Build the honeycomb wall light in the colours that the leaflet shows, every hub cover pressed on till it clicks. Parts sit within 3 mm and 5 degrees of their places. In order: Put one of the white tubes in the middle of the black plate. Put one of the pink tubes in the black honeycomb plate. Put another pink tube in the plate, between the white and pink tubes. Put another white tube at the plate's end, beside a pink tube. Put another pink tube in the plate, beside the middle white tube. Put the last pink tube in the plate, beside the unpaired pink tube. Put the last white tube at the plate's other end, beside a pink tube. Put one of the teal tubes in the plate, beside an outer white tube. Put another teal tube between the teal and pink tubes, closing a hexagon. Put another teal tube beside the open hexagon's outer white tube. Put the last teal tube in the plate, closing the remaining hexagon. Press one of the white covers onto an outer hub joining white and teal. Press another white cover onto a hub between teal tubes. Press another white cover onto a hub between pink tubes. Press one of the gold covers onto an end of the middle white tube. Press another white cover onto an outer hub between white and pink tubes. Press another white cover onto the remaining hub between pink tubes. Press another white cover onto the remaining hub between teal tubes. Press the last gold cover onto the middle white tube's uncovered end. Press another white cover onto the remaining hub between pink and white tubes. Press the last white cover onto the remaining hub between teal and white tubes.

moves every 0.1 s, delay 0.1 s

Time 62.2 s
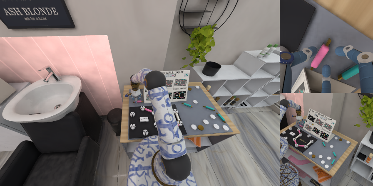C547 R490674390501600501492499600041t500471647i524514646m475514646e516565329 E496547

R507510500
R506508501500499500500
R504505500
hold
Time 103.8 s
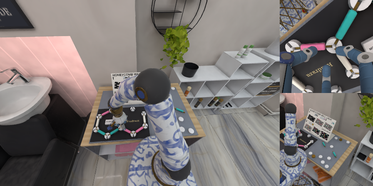C547 R470666324504600494454507588042t500471647i525515647m475515646e508541296 E496547

R561500522501514499500
R561500522501515499500
R561500522502516499500
R561500521502517499500
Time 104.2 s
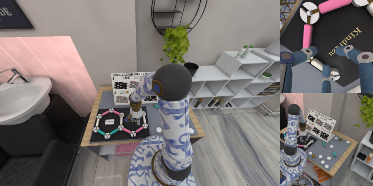C547 R497665334502600495475506597042t500471647i525515647m475515646e520538295 E496547

R561499521502518499500
R560499521502518499500
R561500522501518499500
R562500522501517499500
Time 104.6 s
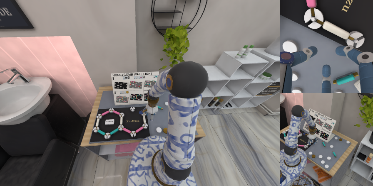C547 R525665343501600497502503600042t500471647i525515647m475515646e529537297 E496547

R561500522502517499500
R561499522502517499500
R562500522501516499500
R562500522501515499500
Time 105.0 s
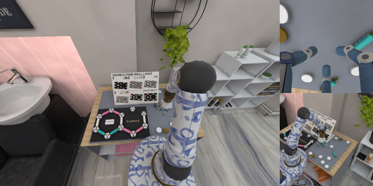C547 R552665353501600498528502596042t500471647i525515647m475515646e539539302 E496547

R560500522502514500500
R560500521502513500500
R554502519501510499500
R545506516501508499500
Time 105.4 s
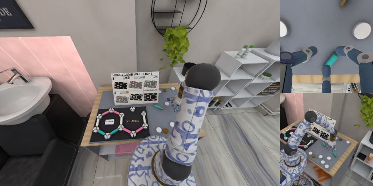C547 R578665362500600499547501588042t500471647i525515647m475515646e550546310 E496547

R533511512501506499500
R517517507501503499500
R506516503501502500500
hold
